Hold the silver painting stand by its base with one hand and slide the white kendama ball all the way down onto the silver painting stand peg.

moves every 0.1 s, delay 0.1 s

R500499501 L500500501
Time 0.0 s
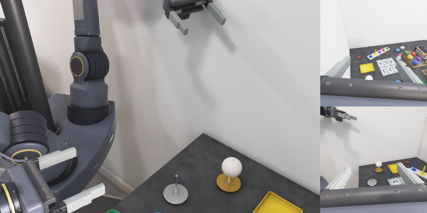C536 R466610350578511561562498421110e363573358 L530573440548534419414503450110e434553527

B497496500
B490486500
R498500499 B481472500
B474462500
B470457500
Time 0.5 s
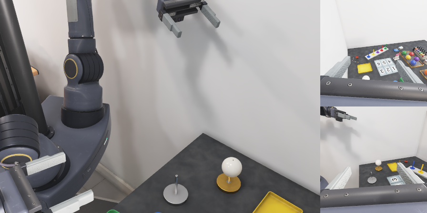C536 R457610342578511561562498421110e354573350 L521574432548534419414503450110e424553518

B471459500
B476465501
B484476501
B492489500
hold
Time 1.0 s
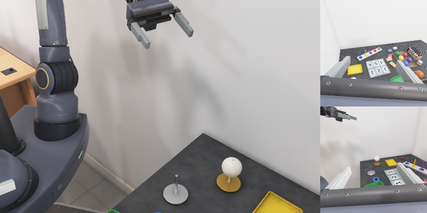C536 R442610328578511561562498421110e340573337 L506573418548534419414503450110e410553506

hold
hold
hold
hold
hold
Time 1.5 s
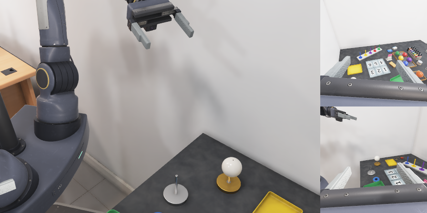C536 R443610329578511561562498421110e340573337 L506573419548534419414503450110e410553506

hold
R509497508499500501500 L500507498501501501500
R520494515498501502500 L501516495501503501500
R532492523498501504500 L503526493502505502500
R539492528498502505500 L504532491503506503500
R542495531497502505500 L503536490503506503500
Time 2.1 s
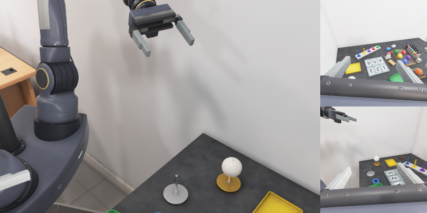C536 R453607336578516560561499421110e346567338 L507581417543537418411502454110e415551503

R543496532497502505500 L502539489503507503500
R544499532497502505500 L502540489503507503500
R544502532497502505500 L503540490503506503500
R543505532497502505500 L502540491502505503500
R544508533497502505500 L501541491501506503500
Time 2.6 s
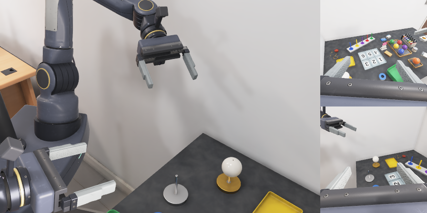C536 R474607351578526557559500419110e359560338 L509600411532543416407499464110e425550496

R543511532496503505500 L500540493500505502500
R543514531496503505500 L500540493500504502500
R542517531497502504500 L499540495501504502500
R541520530497502504500 L500540496500503501500
R540523529497502505500e558492536 L499541497500502501500
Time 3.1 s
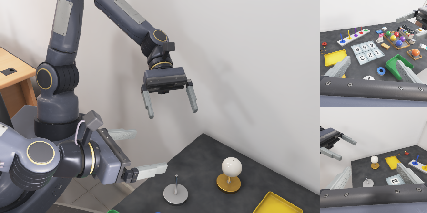C536 R499615370577538552556500417110e392549350 L510624407522545414404495473110e442553488

R539525528497502505500 L498541499500502501500
R538527528496502504500 L498540500
R537530527496502504500 L498541501
R536532526497502505500 L498541503501500499500
R535534525497502505500 L497541505502499499500
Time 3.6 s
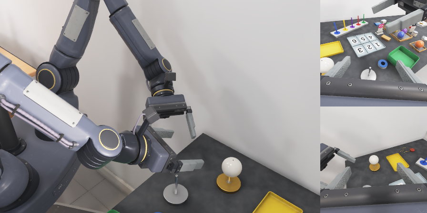C536 R520630385574548547553500415110e420551368 L509647406520545413403494475110e458560484

R534535524497503505500 L497540506502498499500e525517492
R532536523497503504500 L496540507503498498500
R530536521497502504500e539525529 L496537507503498498500
R528534519497502504500 L497532507503498498500
R522529516497501504500 L497525506
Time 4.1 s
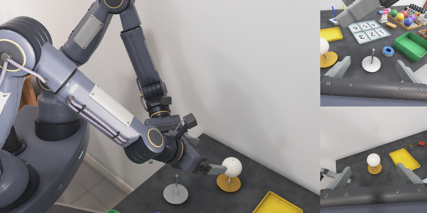C536 R536647396572556542550501413110e437560380 L508666409523548415404498472110e468567481

R515521511498501502500 L497517504502499499500
R507510505499501501500 L497509502
R502503502
hold
hold
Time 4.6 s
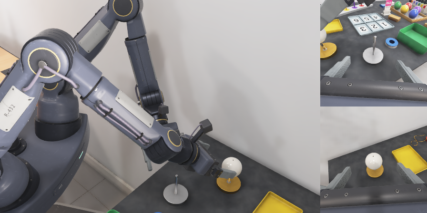C536 R543657402570561539549500413110e446567386 L508674411525550417404500471110e473572480

hold
hold
R498498499
L499498499
R498498499
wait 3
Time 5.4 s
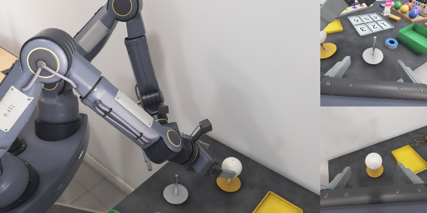C536 R543657401570560539549500413110e445567386 L508674411525550417404500471110e473571480

R506508504500500500491 L501507491500500500496
R515517509500500500478 L504515482500500500491
R522525512 L507521475
R523525512500500499476 L508521473500500500490
R518521511e518525511 L506518477
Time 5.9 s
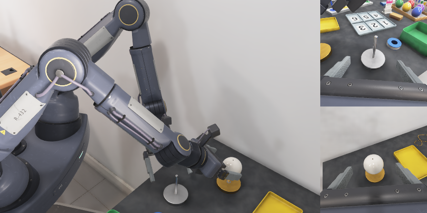C536 R551666406569561539549500413088e453576389 L511682402525550417404499471100e480579473

R513516508 L504514483
R510511507 L503509487
R508509505 L502508489
R504505503 L501505493
hold
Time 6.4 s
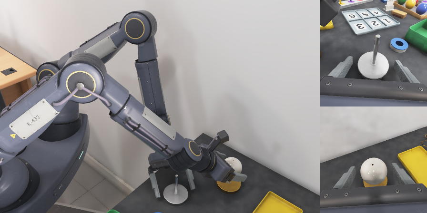C536 R557672409570560539549500413086e458583392 L513687395525550417404499471100e483584468

R499499500
R499499500500500500460 L499499500500500499460
R499499500500500500460 L499499500500500499460
R499499500500500500460 L499499500500500500460
hold
R499499499500500500460
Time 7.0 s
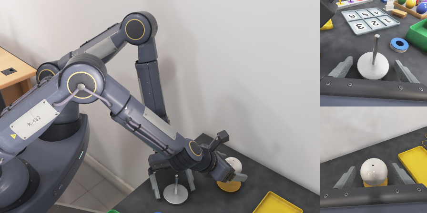C536 R557672410570560539549500413075e458583392 L513687395525550417404500471096e484585468

R499499499500500500460 L499499500500500500460
R499499499500500500490 L499499500500500500460
R499499500500500500490 L499499500500500500490
R499499500500500500490 L499499500500500500490
L499499500500500500490
hold
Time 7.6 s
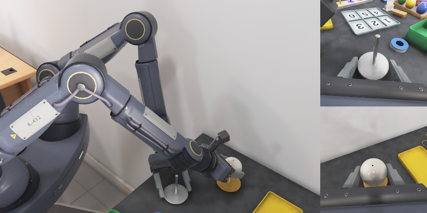C536 R557672409570561539549500413059e458584392 L513687395525550417404500471075e484585468

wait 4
R498488500
R498476500
R498468500500499500500
R496466499500498500500
R487467497500496500500e485481497
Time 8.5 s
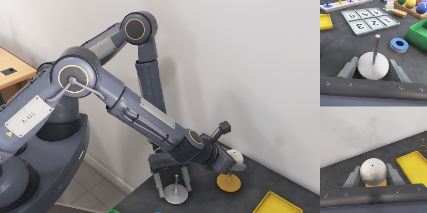C536 R556661409569561540550500413059e454577390 L513687395525550417404500471075e484585468

R475471494500493500500e481477493
R461482491500491500500e479475485
R451491487501491500500e478476479
R446499486501490500500e479479477
R447504486500490500500e482483479
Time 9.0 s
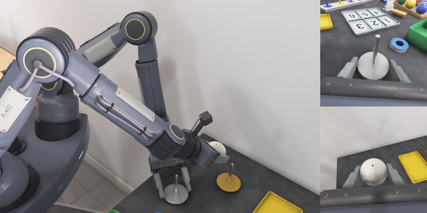C536 R539652405564560549561500421059e444566384 L513687395525550417404500471075e484585468

R449509487500490500500
R452512488500491500500
R463513491500493500500
R476511495500495501500
R488507498500497501500
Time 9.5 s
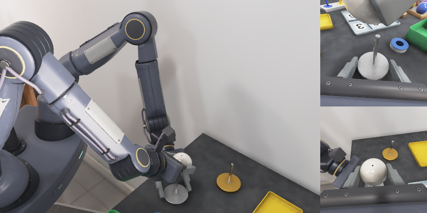C536 R515658399555560558572500431059e437560373 L513687395525550417404500471075e484585468

R495503499
hold
hold
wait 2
R500503500
R500508500
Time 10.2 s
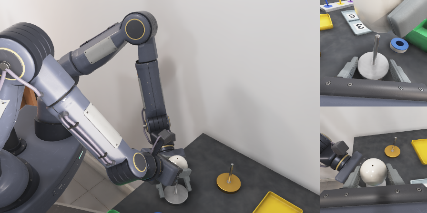C536 R514660398554560558573500432059e438560373 L513687395525550417404500471075e484585468

R500510500
R499511500
R499514500
R498517500e514511505
R499517500
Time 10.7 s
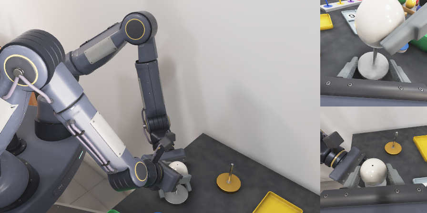C536 R514667398554560558573500432059e443564374 L513687395525550417404500471075e484585468

R499515500
R499512500
R499508500
R499503500
hold
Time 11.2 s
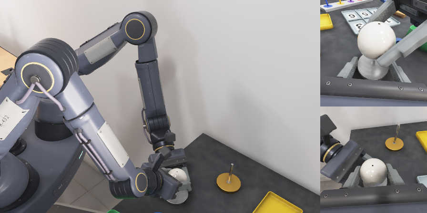C536 R515672398555560559573500432059e447568374 L513687395525550417404500471075e484585468

hold
R499502500499500500516
hold
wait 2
R499500500
hold
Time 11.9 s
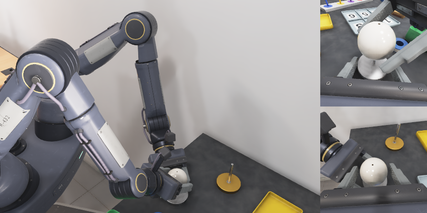C536 R515673399555560558573500432075e448568375 L513687395525550417404500471075e484585468

R497496497 L499499500500500500526
R493492494
R489487489
R484482485
R482478482
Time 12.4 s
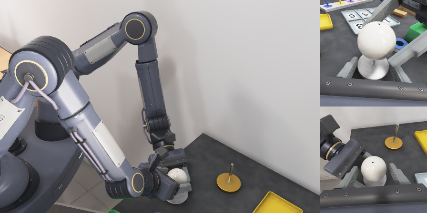C536 R511669395555560558573499432075e443564371 L513687395525550417404500471090e484584468

R480475480 L499500500
R480472480500499500514 L498496504
R481471481e470483490 L496489511
R483472483501500500528 L494481520500500500505
R485473486 L491474527
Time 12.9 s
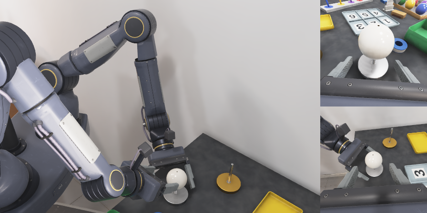C536 R502655384554560558573499432083e427554364 L512684398525550417404500471101e481580471

R487477488500500501520 L490470531500500500508
R490481491 L489468532
R494488494 L491473528500500500510
L493479522
L495486513
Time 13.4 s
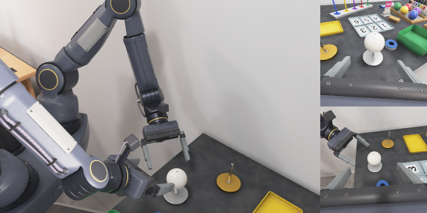C536 R497646379554560558573500432110e417551361 L507670413525550417404500470110e468568483

hold
L499498501
hold
hold
hold
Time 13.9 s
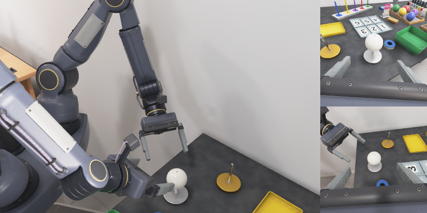C536 R497646379554561558573500432110e417551361 L506667416525550417404500471110e467566485

hold
hold
R499499501
hold
hold
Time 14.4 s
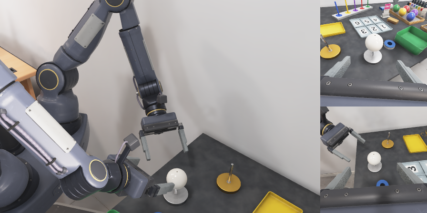C536 R497646380554560558573500432110e417551361 L506667416525550417404500471110e467566485

hold
hold
hold
hold
hold
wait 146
done
